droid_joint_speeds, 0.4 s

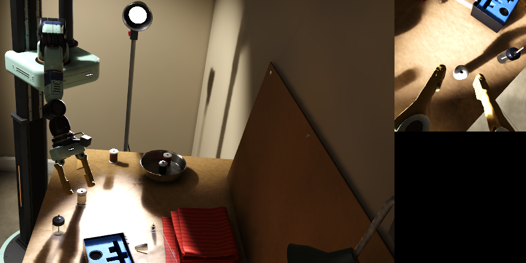R joints 34 75 64 68 18 90, 502 -222 952, 60 -6 -80, -10 -99 0, 56. Torso joints 879. Camera 1354 -883 1741, -52 71 -48, 76 64 14

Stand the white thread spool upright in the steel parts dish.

[-0.04, 0.39, -0.64, -0.67, 0.11, 0.74, 0.84, 0.000]
